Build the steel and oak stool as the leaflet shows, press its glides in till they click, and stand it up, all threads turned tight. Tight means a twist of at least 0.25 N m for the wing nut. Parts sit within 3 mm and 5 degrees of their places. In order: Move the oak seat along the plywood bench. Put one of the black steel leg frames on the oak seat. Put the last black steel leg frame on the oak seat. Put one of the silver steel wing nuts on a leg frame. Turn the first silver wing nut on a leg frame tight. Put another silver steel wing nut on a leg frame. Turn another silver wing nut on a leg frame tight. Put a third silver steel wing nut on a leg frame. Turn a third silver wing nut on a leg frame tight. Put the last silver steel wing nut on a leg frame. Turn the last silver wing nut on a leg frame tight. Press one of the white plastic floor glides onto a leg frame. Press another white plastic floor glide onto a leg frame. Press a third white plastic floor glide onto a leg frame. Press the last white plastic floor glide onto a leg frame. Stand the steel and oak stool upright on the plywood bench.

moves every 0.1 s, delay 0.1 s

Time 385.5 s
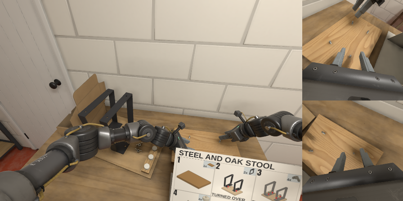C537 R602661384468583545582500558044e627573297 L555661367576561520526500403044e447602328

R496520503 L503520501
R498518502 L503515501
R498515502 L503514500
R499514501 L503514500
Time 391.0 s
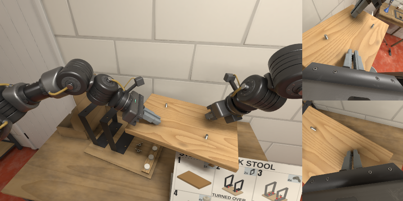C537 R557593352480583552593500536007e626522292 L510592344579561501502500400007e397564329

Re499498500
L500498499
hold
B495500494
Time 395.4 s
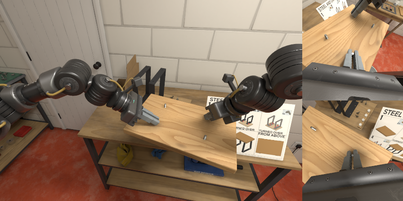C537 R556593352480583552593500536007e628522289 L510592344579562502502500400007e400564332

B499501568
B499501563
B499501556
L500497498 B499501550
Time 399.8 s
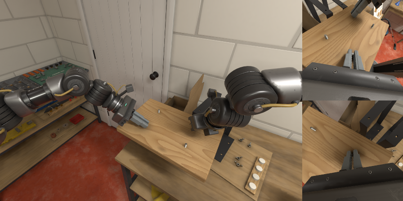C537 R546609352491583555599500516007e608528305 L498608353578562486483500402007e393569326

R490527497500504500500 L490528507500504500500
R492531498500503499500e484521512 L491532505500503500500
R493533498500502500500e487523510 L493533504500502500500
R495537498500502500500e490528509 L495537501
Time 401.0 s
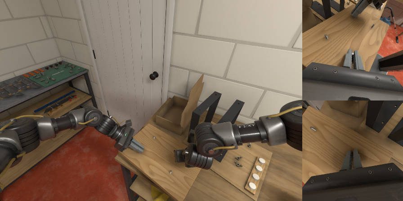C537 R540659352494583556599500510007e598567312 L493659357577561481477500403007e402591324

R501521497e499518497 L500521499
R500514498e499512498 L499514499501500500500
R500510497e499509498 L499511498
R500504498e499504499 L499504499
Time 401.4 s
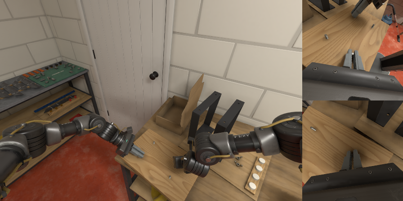C537 R540668352494583556599500510007e598573311 L493667357577561481477500403007e405595324

hold
hold
hold
hold
hold
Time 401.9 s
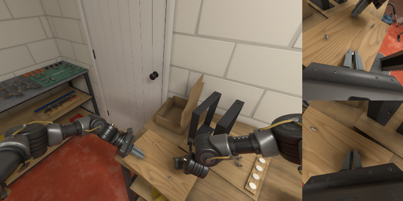C537 R540668352494583556599500510007e598573311 L493667357577562481476500403007e406595324

hold
R501497497 L499497498
hold
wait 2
R501500499 L499500500
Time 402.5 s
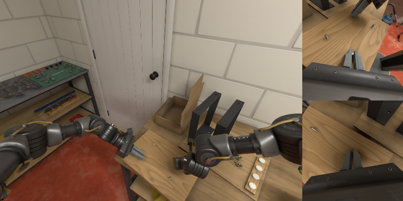C537 R540668352494583556599500510007e598573311 L493667356577562481477500403007e405595324

R501504499 L500504501500501500500
R501506499 L500506500
R501506499 L499506500
R501504498 L499504499
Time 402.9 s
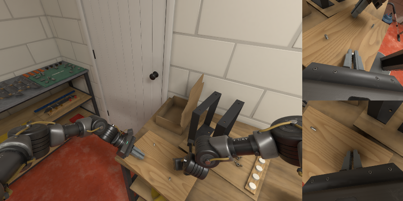C537 R541671352494583556599500510007e598575311 L493670357576562481476500403007e407596324

R500501497 L499501499
L499499499
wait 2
R500497499 L499498499
hold
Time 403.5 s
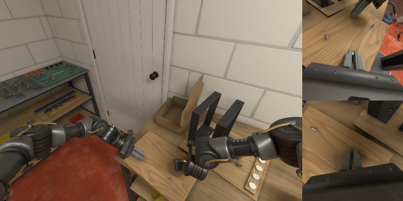C537 R541672352494583556599500510007e598576311 L494671357576562481476500403007e408596324

hold
hold
R500499499500500500537 L500499499500500500537
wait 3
L500501500
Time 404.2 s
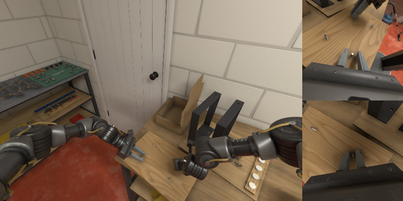C537 R541671352494583556599500510033e598576311 L494671357576562481476500403041e408596325

hold
R500496499 L499496500
R501484496 L496484500
R502469493501500500526 L492470501500499500526
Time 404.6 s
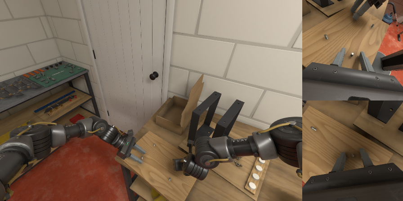C537 R541670352494583556599500510044e598574311 L493670357576562481476500403044e406595324

R505456491 L488458502500498500500
R509450490502498501500e516463499 L486451504501496499500
R518449489504496501500 L483450504500492498500
R525451488505495501500 L481450505500488498500
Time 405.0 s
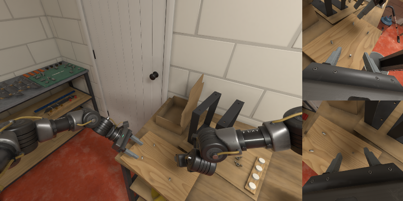C537 R544652348492581558599501512070e606560310 L488652359578561485480501402070e394587322

R528452488505495502500 L480450506500486498500
R530453488506495502500 L480451506501486498500
R530454488506494502500 L480452505501486497500
R529454488506494502500e548474460 L479451506500485497500
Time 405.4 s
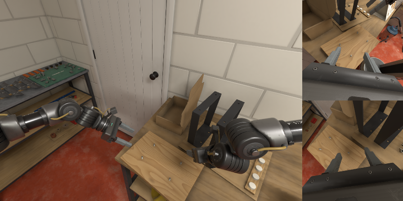C537 R556631343486576564598502520070e626548299 L479631361581559502501502400070e379579313

R529453488506494502500 L478451506500485497500
R529453487506494502500 L478451506501485498500
R529453488506494502500 L478450506501485498500
R529453488506494502500 L479451505500486497500
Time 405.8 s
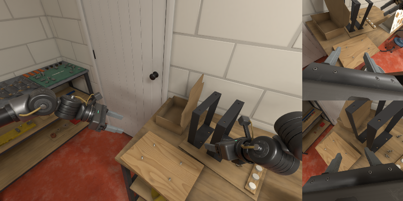C537 R568611338478570568596503529070e645540278 L470610364580556521523502403070e369571305

R530453488506494502500 L479451506500486497500
R529453488506494502500 L478452506500486498500
R529453488506495502500e524497438 L478451506501485498500
R529453487506495502500e518501441 L478451506501485498500
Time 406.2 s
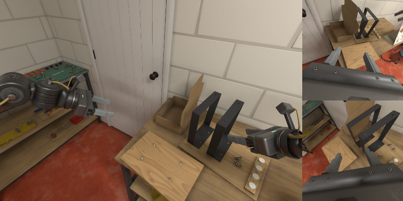C537 R581591333470563572593502537070e658538252 L461589366576553537544501410070e362562298

R528454487506494502500e514506444 L477451506501486498500
R529454488506494502500e510508448 L479456506500487498500
R529453488506494502500 L484466504500490498500
R527456489506495502500 L490478503500493499500
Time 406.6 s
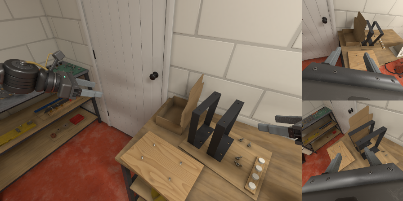C537 R593571327462555574589501545070e663541230 L452570368568551552561500421070e360556295

R520467491504496501500 L495490502
R513479495503497501500 L499498501500499500500
R506491499
hold
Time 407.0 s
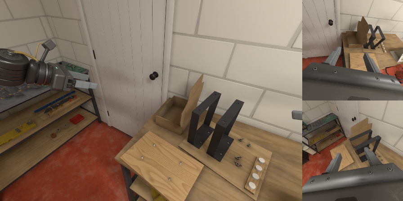C537 R601559324457550575587500550070e664544222 L450566369566550556564500423070e359555295

hold
hold
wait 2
R500501501 L500501501
L500501501
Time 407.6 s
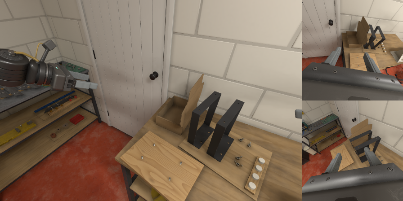C537 R601559324457550575587500550070e664544223 L450566369566550556564500423070e360555295

hold
hold
L514500500500499500500
L529500502499498501500
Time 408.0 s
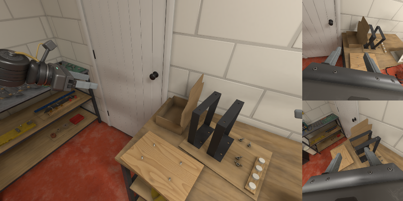C537 R601559324457550575587500550070e664544223 L450566369566550556565500424070e361555296

L543501504499497502500e526495537
L551500505499496502500
L556500505498496501500
R500500500 L555500504498496501500
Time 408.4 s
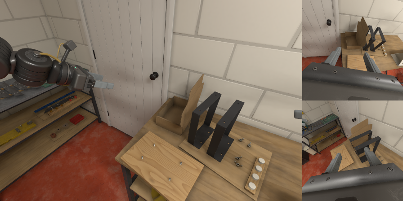C537 R601560324457550575587500550070e664544222 L469567371563552558568500427070e375553314

L554501504498496502500
L554500504499496502500
L554500504499496502500e554478530
L555500503498496501500e555471524
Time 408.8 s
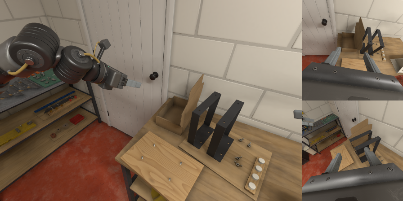C537 R601559324457550575587500550070e664544223 L492567373558555560572500430070e398547330

L555500503498496501500e556470519
L554500503498496502500e557472515
L553500504499496502500e558477511
L554500505499496502500
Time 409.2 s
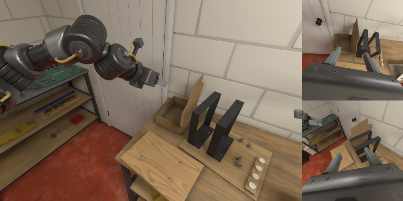C537 R601559324457550575587500550070e664544223 L515567375553559561576500435070e422535337

L554501504498496501500e560483503
L554501504498496501500e559480498
L554500504498496501500e560485495
L554500503499496501500e560492492
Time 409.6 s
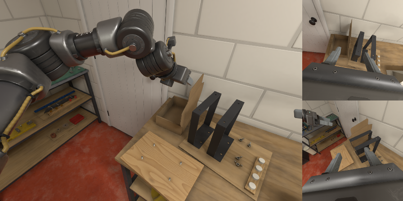C537 R601559324457550575587500550070e664544223 L538568377548561563580500440070e448528337

L553501503499497502500
L551501504498497502500
L542500503498497501500
L530500502499498500500
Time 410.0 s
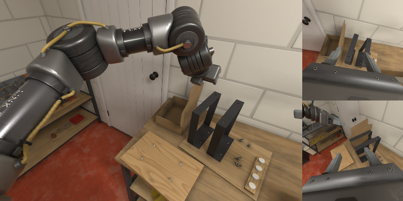C537 R601559324457550575587500550070e663544223 L560568379543564564583501444070e472526331

L514499501
hold
hold
hold
